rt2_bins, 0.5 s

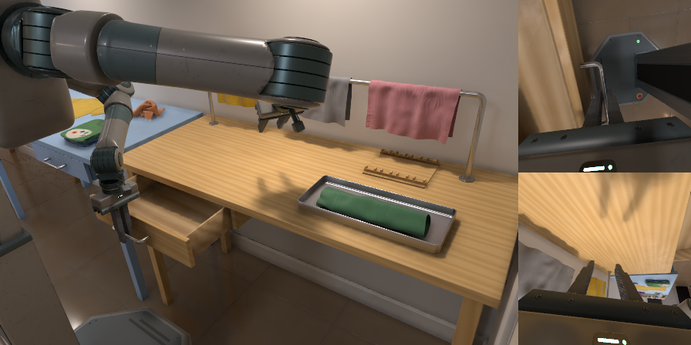R 607 -299 978, 43 61 -67, -82 58 0, 50. L 196 -24 713, -6 -1 -100, -100 -1 6, 12. Base. Camera -269 -960 1419, 68 56 -48, 60 -80 -8

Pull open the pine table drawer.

0 128 128 128 128 128 128 156 122 128 128 129 130 128 255 128 128 128
